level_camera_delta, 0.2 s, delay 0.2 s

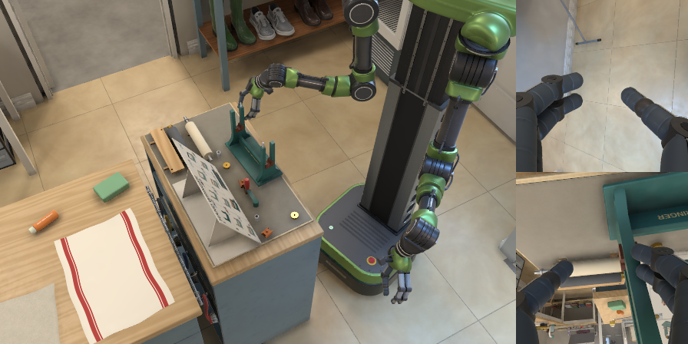R -89 1564 1549, -45 85 -27, 48 -3 -88, 60, tips 0 -38 146, 12 36 147, -12 42 147. L 384 1512 690, -18 72 -67, -36 58 73, 38, tips 0 28 146, 12 -27 147, -12 -27 147. Base. Camera 2571, -2 79 62, 100 2 0

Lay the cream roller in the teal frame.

R498499506501502500485t500500500i500500500m500456486 L500499501500500500500t500500500i500499500m500499500 B502496498
